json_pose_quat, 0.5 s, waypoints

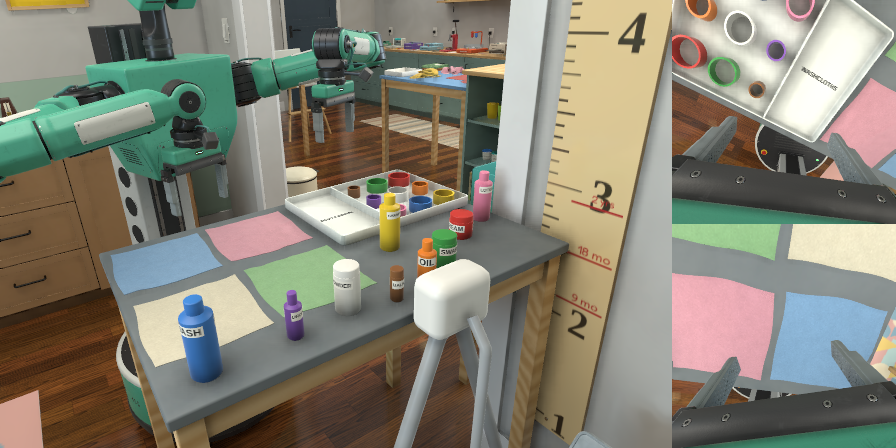R 451 -219 131, 0 0 -100, 0 -100 0, 110. L 511 164 198, 0 0 -100, 0 -100 0, 110. Base. Camera 1277 -769 489, -58 70 -41, 78 62 -5
{"right": {"position": [0.451, -0.219, 0.131], "rotation": [0.001, 1.000, 0.000, -0.002], "gripper": 0.110}, "left": {"position": [0.511, 0.164, 0.198], "rotation": [0.000, 1.000, 0.000, -0.001], "gripper": 0.110}, "base": [0.000, 0.000, 0.000]}

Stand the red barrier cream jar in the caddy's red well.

{"right": {"position": [0.451, -0.220, 0.131], "rotation": [0.000, 1.000, 0.000, -0.001]}, "left": {"position": [0.511, 0.163, 0.199], "rotation": [0.000, 1.000, 0.000, 0.000]}, "base": [0.055, -0.035, -0.250]}
